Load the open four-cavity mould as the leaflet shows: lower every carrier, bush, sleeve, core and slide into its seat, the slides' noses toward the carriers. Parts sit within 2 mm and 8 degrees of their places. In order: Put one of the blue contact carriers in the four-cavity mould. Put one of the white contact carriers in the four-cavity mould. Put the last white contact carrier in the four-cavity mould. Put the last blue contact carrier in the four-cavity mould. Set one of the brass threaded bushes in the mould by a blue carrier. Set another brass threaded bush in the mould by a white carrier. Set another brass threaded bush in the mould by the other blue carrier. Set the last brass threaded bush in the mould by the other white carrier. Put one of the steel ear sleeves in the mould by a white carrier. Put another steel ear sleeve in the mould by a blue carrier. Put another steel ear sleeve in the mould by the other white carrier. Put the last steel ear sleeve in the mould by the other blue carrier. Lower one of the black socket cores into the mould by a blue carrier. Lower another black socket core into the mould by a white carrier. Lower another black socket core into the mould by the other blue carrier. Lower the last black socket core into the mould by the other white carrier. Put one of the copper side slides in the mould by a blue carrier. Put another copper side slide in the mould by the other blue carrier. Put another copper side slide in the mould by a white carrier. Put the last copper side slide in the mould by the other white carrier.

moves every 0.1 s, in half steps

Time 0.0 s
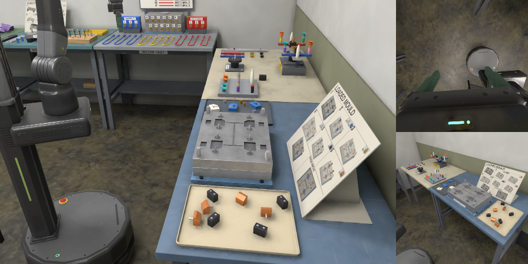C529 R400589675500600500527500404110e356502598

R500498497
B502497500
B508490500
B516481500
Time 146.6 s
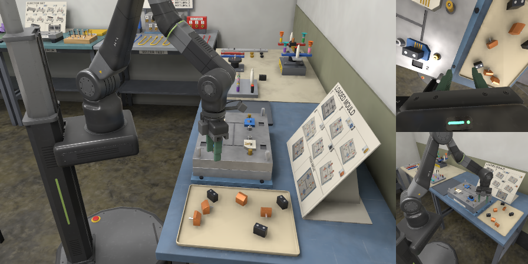C529 R509644463500600501538501408047e460519509

R492560426500466500500
R492566435499468499500
R494562445499474499500
R495550463497482500500
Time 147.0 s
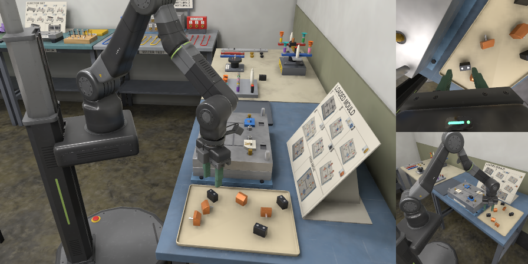C529 R507658449500600501557501418047e467529496

R496534482497490500500
R496518496
R499508499
hold
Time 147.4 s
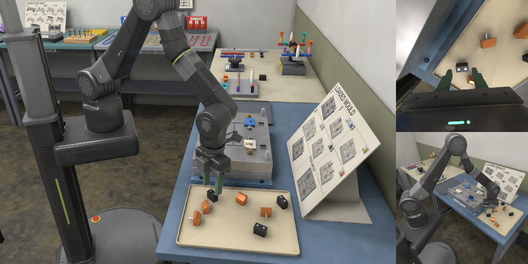C529 R507662447500600500560500420047e469532493

R499500501
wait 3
R499504501
R499510501500498500500
R499516501
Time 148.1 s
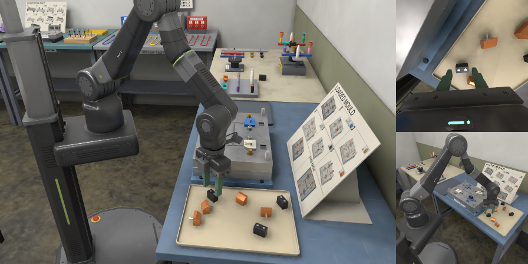C529 R507664447500600500560500420047e470533493

R499518501
R499520501
R499518501
R497512503
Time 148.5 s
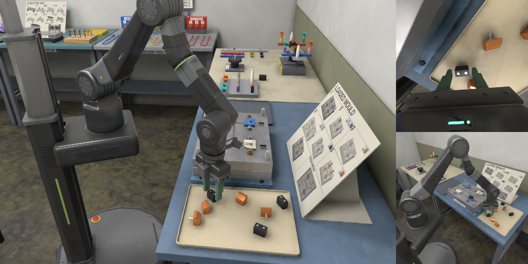C529 R507668447500600500560500420047e472536492

R499506501
R499502501
hold
R499498501500498500475
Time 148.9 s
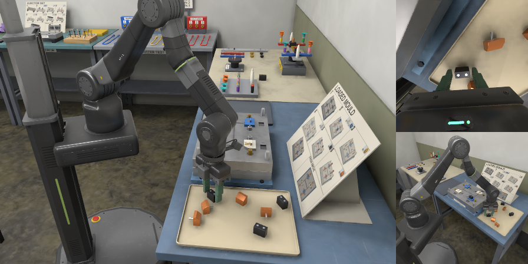C529 R507669447499600500560500420047e473536491

hold
hold
hold
hold
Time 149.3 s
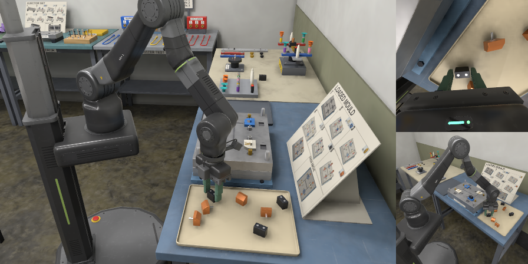C529 R507669447499600500561500421033e473537491

hold
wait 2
R499484501
R499466504500502500500
R500442523500506500500
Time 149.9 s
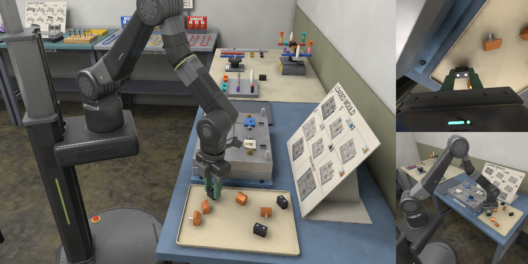C529 R507667447499600500561500421033e471534492

R502428542500510500500
R505422562500514500500
R506424575500518500500
R506428581500520500500
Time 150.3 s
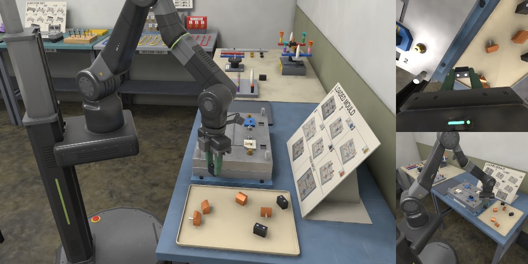C529 R509650460500600500552500414033e464523504

R508432585501522499500
R507442591503522500500
R509454598501524501500
R509474603500526500500
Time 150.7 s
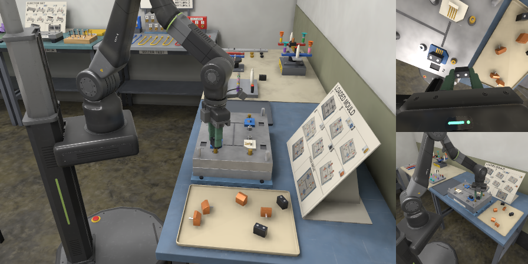C529 R511638479499600500536500407033e457514518

R510488608500526500500
R510496608500526500500
R510498608501526499500
R509502609501526499500
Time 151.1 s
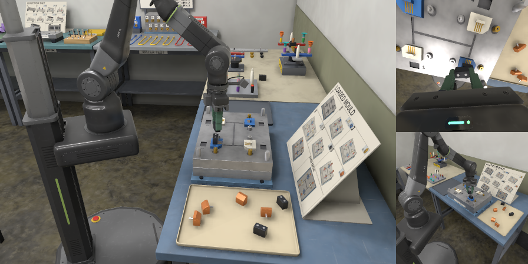C529 R514637502500600499517500401033e455511529

R510506608500526500500
R510510608500526500500
R510514605503526500500
R507516593503524500500
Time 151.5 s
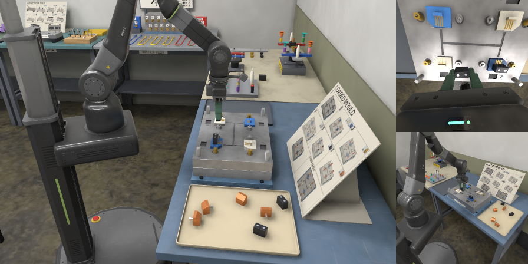C529 R516639526499600500497499400033e456512540

R506516578501520499500
R504512550501512499500
R501508524500506500500
R501504507
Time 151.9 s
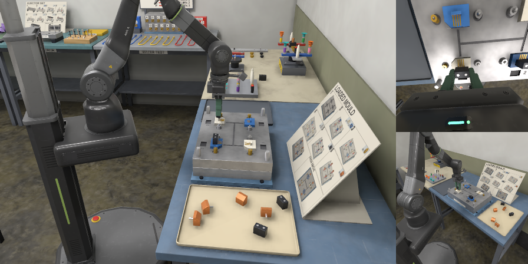C529 R517642537500600500487500401033e458513545

R500504503
hold
R497500500
hold
hold
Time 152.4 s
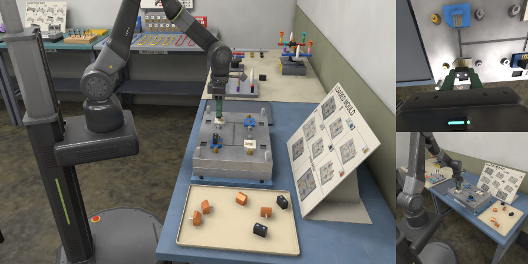C529 R518643538500600500487500401033e458513546

hold
R499500499
R499502499
R499504499
R497506500
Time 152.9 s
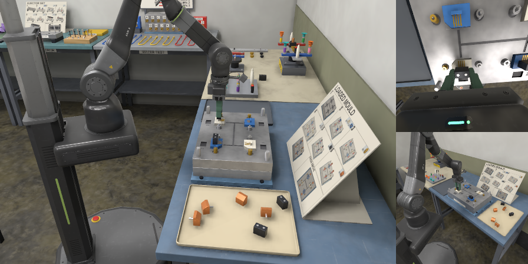C529 R518644538500600500487500401033e459514546

R497508500
R497510500
R497510500
R497508500
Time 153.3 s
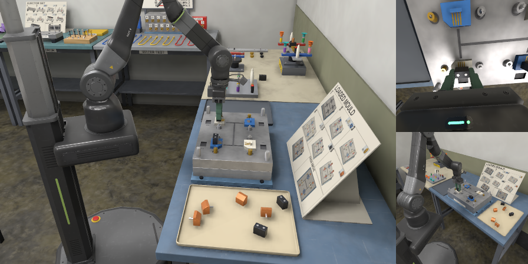C529 R518646538500600500487500401033e461515546

R497504500
hold
hold
R497502500500500500514
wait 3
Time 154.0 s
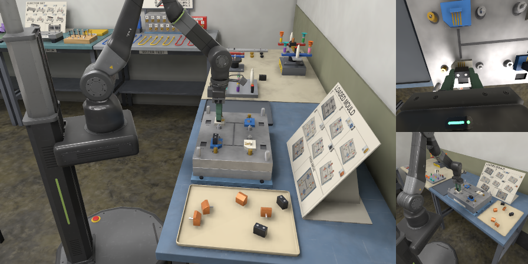C529 R518647538500600500487500401037e461515546

hold
hold
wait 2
R499486499
R499472499
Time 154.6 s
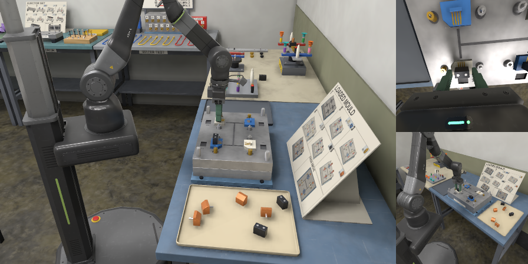C529 R518646537500600500487500401047e461515546

R500462492
R503460480500502500484
R508472453500506500500
R511488422500508500500
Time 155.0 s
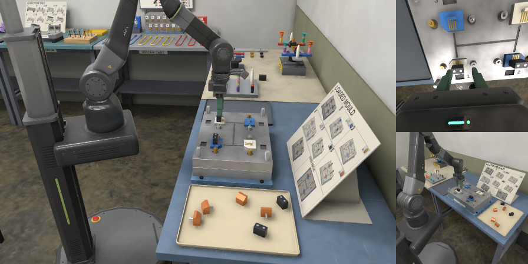C529 R519639532500600500485500401047e456512543

R514498403500510500500
R517498394500510500500
R517498391499510499500
R515500390499512499500
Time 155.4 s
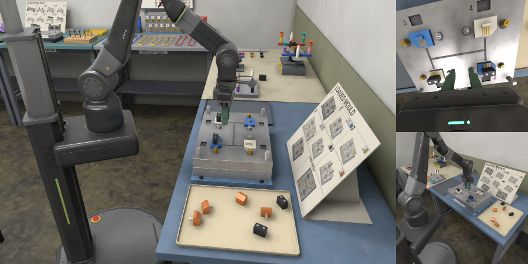C529 R522638510500600501478501403031e460514532

R515500390500512500500
R518500390499510501500
R517504391497510500500
R515510393499512499500
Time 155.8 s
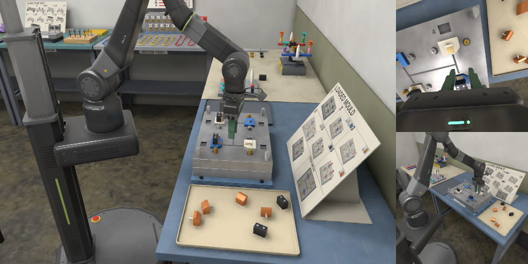C529 R526639486499600500470500405031e466519520

R517518394499512499500
R517524394499510499500
R517528397500510500500
R515532398499510501500
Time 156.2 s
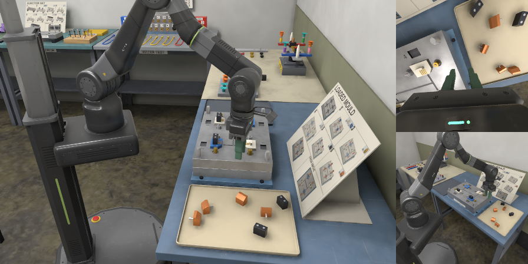C529 R530644462500600501462501408031e472528507

R515536398497510500500
R515536398499510499500
R515536398499510499500
R515536398499512499500
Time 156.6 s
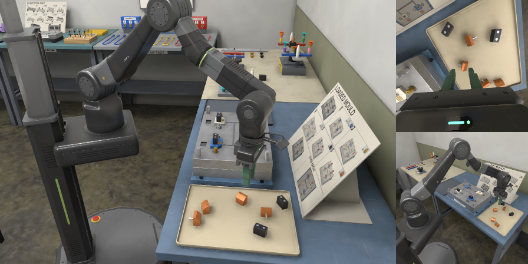C529 R534652440499600501455500411031e478542493

R515534398499512499500
R515530398499510499500
R514526408499508499500
R511522425499508499500
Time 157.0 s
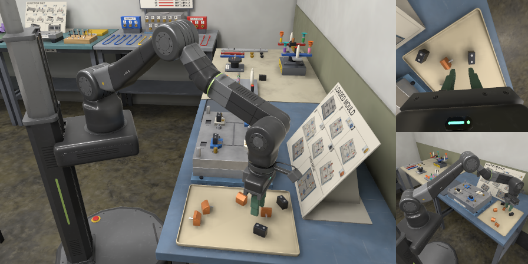C529 R537660418500600501448500415031e482559480

R506514455
R502508479
R500504494
R499502499
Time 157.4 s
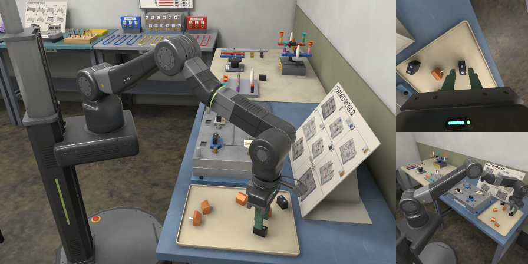C529 R538662411500600500446500416031e483565476

R499502501
hold
hold
hold
hold
